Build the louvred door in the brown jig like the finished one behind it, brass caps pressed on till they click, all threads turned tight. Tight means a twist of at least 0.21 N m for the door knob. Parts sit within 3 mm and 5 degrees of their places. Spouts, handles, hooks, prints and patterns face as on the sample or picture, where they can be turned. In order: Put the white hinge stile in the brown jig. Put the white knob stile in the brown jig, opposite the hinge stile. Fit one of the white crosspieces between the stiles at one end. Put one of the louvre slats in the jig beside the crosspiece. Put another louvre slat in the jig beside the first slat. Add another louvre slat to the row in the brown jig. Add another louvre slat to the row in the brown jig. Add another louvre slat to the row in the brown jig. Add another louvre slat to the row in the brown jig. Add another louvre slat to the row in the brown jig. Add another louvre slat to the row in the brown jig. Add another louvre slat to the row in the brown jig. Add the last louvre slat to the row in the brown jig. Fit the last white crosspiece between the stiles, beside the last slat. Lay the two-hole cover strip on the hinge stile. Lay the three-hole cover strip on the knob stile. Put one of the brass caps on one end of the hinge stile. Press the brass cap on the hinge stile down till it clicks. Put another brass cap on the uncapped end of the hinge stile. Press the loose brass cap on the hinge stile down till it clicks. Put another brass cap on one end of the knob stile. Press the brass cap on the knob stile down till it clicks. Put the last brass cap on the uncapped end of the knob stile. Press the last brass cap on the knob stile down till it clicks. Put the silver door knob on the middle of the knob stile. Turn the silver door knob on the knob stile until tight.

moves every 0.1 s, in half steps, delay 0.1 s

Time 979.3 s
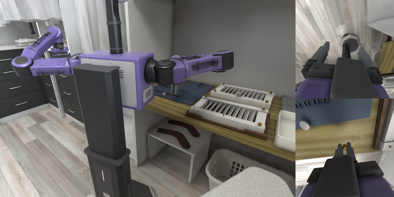C524 R546613516499600501579501439016e590544445 L350567534500600500591500542094e339549460

R585498376
R582498380
R576498389
R569498397
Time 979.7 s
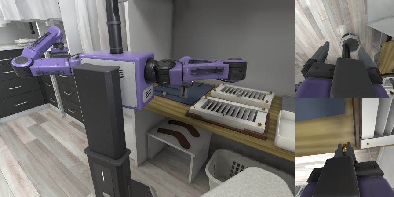C524 R559612497500600501580501440016e590549419 L350567534500600500591500542094e339548460

R559502414
R546506434
R530510457
R518508476
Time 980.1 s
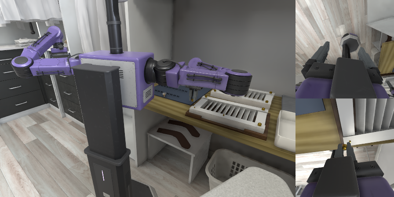C524 R569612483500600501580501440016e583556400 L350567534500600500591500542094e339548460

hold
hold
hold
hold
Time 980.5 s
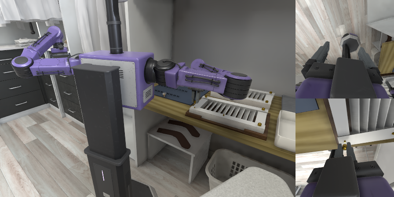C524 R571613480500600500580500440016e582557397 L350567534500600500591500542094e339548460

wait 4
R498516500
R498532498
R498540498
R500534500
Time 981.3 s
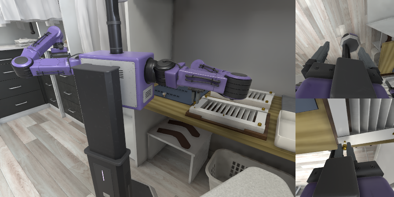C524 R571616480500600500580500440016e582558397 L350567534500600500591500542094e339549460

R500526500
R500518500
R500516500
R500514500
